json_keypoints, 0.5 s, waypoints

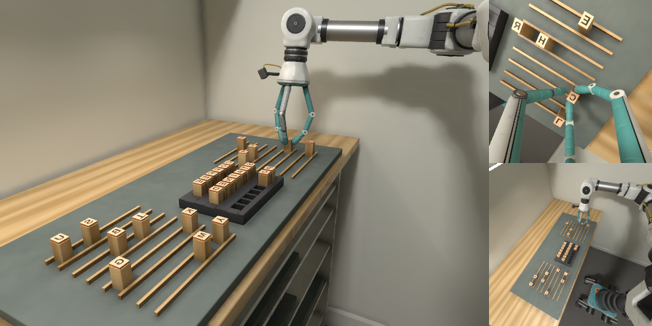R 479 -451 58, 0 16 -99, 1 -99 -16, 19, tips 0 -15 199, 15 7 199, -15 7 199. Base. Camera 154 386 339, 45 -82 -36, -88 -48 -1
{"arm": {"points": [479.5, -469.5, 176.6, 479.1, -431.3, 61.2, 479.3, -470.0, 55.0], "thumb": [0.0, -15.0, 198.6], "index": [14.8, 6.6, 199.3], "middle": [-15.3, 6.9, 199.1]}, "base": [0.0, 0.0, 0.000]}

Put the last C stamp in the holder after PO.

{"arm": {"points": [479.2, -468.5, 197.8, 478.9, -437.9, 81.2, 479.0, -461.1, 77.4], "thumb": [0.0, -14.2, 198.2], "index": [9.1, 5.4, 197.4], "middle": [-9.6, 5.8, 197.2]}}
